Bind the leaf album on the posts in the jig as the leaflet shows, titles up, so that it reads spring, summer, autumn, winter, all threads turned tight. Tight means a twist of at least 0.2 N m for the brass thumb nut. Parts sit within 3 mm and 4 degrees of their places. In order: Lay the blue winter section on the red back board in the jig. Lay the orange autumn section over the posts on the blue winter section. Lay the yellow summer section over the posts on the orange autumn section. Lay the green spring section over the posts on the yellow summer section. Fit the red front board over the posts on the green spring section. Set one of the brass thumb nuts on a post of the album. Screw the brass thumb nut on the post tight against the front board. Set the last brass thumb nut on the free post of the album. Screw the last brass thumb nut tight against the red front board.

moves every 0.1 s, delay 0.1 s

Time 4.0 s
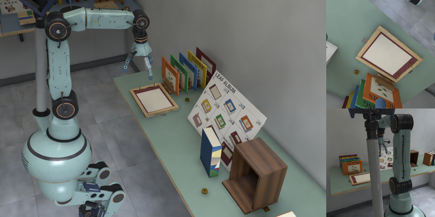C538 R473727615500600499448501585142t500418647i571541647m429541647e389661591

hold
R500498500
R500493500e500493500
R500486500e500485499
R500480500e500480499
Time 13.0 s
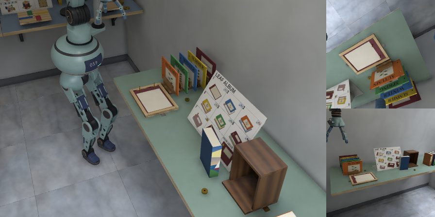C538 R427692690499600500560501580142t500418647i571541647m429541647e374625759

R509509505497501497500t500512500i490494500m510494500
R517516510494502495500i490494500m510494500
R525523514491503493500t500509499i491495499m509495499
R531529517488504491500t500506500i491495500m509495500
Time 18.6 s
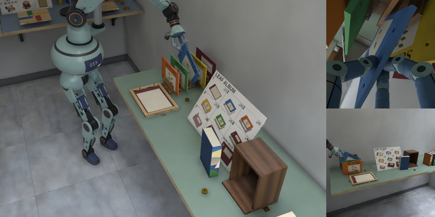C538 R527754717527574439591500541001t500489645i507505644m497505645e441657756

R506461489520499509500
R505457492515499507500
R503452494511499505500
R501449496507499503500
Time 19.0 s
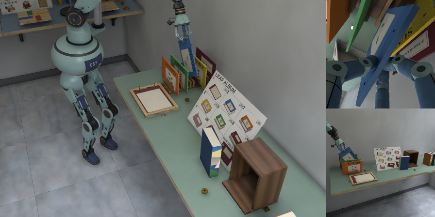C538 R529739713518589459591500541001t500489645i507505644m497505645e436653748

R501447496505500502500
R501448496504500503500
R500452496504498503500
R498456495503496503500
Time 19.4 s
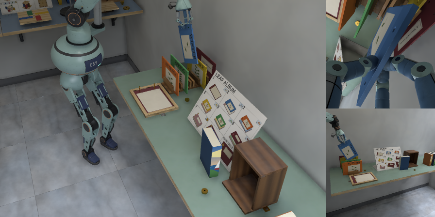C538 R530714711514594469591500542001t500489645i507505644m497505645e435652746

R491466492502491505500
R485477490502486507500
R480489488501482508500
R476497486500479508500
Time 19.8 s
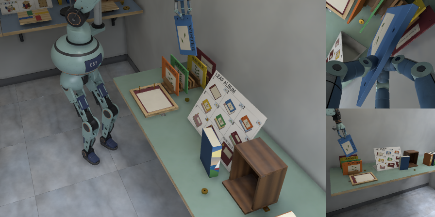C538 R525701708511596475583505556001t500489645i507505644m497505645e434653743

R474501486499477509500
R474502486498476509500
R474505486497476508500
R473507486495476508500
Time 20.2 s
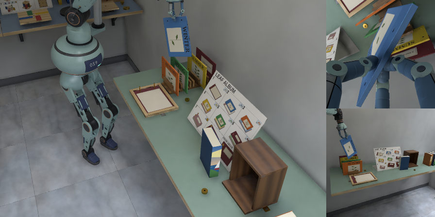C538 R514702702507597476557516581001t500489645i507505644m497505645e427647741

R473509487491477507500
R473513487488477506500
R473517488484479505500
R474519488482481504500
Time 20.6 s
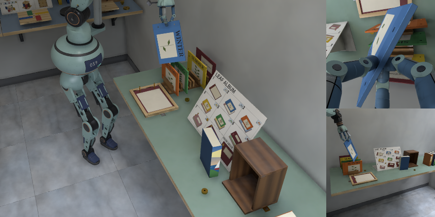C538 R503706696507594467527530591001t500489645i507505644m497505645e416639743

R475522489480483504500
R476524489478485503500
R477528490476487502500
R476533490474490502500
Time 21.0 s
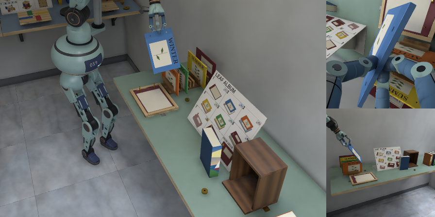C538 R492715690514582444501557582001t500489645i507505644m497506645e405633747

R478540490474492501500
R481544490475493500500
R484549491478495499500
R487551493482497499500
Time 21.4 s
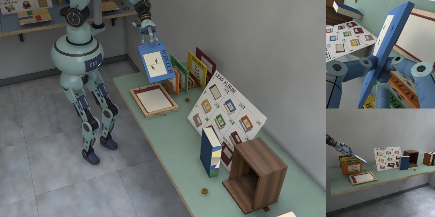C538 R481734685522553419489584552001t500489645i507505644m497506645e409634747

R490553495486498499500
R492554496489499499500
R493554496490499498500
R492554496491499498500
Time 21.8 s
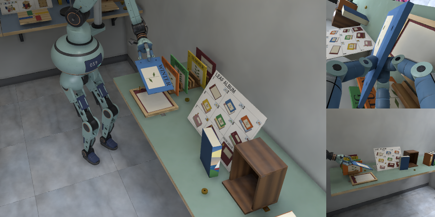C538 R477758682525537410489593535001t500489645i507505644m497506645e430649742

R492550496492500499500
R494542497493500499500
R496530498495500499500
R497518499497500500500
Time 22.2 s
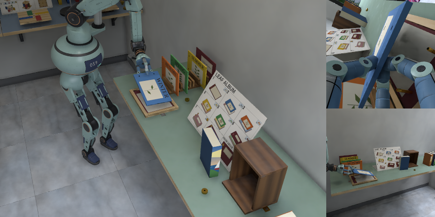C538 R474776681526527407490596525001t500489645i507505644m498506645e448672738

R498509499498500500500
hold
hold
hold
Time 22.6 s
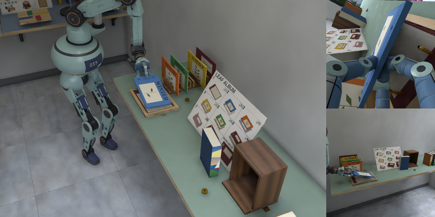C538 R473781680527524407490597523001t500489645i507505644m498506645e451679737

R501502501500501497500
R502506501501501495500
R503510501504502494500
R503513500507502495500
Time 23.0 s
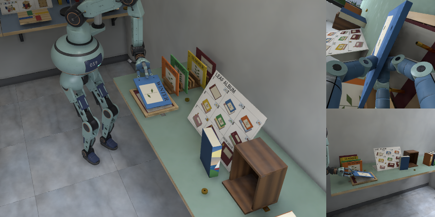C538 R474783681526525407495597524001t500489645i507505644m498506645e452680737

R502513500509501499500
R500511500510501502500
R500508500508500503500
R500505500505500502500
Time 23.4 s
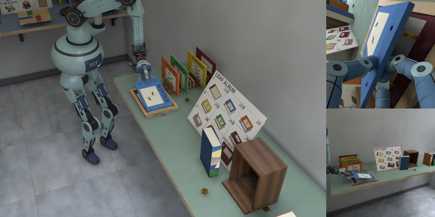C538 R475789681525537410497593537001t500489645i507505644m497506645e451679736

R500503500503500501500
R500501500502500501500t500528481
hold
hold
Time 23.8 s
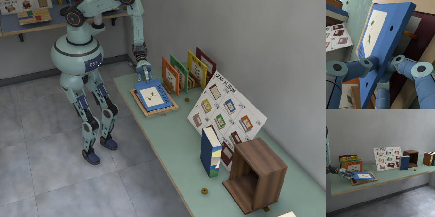C538 R474790681524540412495591540001t500489645i507506644m497506645e450678735

hold
R500502499
R500504499
R500505499
R500506499
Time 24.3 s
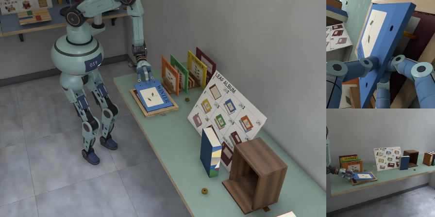C538 R474791681524540412495591540002t500489645i507506644m497506645e451679735

R500506500
R500506500
R500505500t500527481m531477466
R500506499
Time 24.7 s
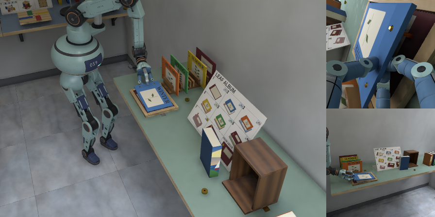C538 R474793681524540412495591540002t500490645i507506644m497507645e452681735

R501506499t500527482
R501505500
hold
Rt500526482m531477465
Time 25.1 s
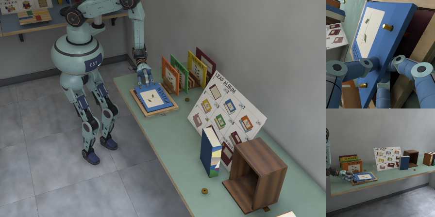C538 R474795681524540411495592540002t500490644i507506644m497507645e452683735

hold
Rt500526483i469480470
R500500500500500500500
Rm531476465
hold
Rm531476464
Rt500522486i472482475m528479471
Rt500510495i487492491m513490490
Rt500499500i501500500m499500500
R500501499t500497500i503501500m497501500
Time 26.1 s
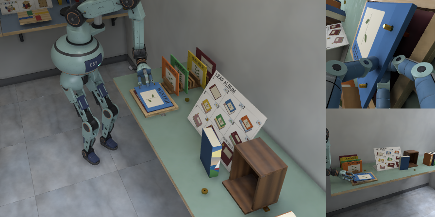C538 R474795681524539411495592539003t500489645i507507645m497507645e453683735

R500501499501500500500t500496500i505502500m495502500
Rt500485501i516507501m483507500
Rt500480501i521510502m482507501
Rt500486501i522512502m485505501
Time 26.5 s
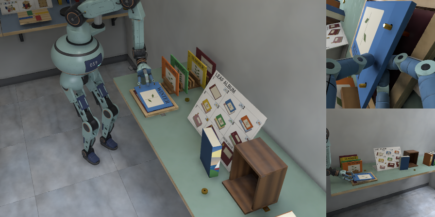C538 R475795681524540412495591540021t500478646i513506644m486512646e452683735

Rt500497501i519514503
Ri517514502
Ri515514503m498500500
R498503500m499500500
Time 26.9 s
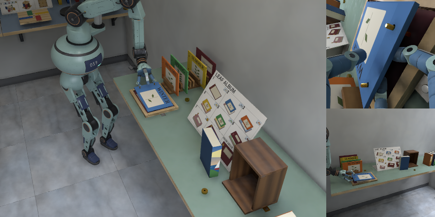C538 R475795681524540412495591540041t500470647i526508644m475515647e452683735

R498503502i512514503
R495503507i511515504
R493502513i509516503
R492501520501501496500i507517503
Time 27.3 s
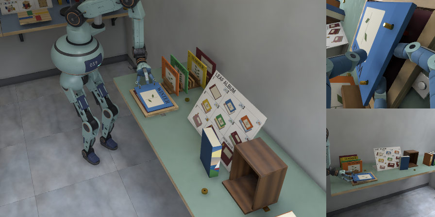C538 R474795682524540412494591540045t500471647i532509646m475514647e452682735

R493499524501502491500i504516502
R498496525501504485500i501515502m500499500
R502494523501505480500i499514501
R506491521501506475500i492498499
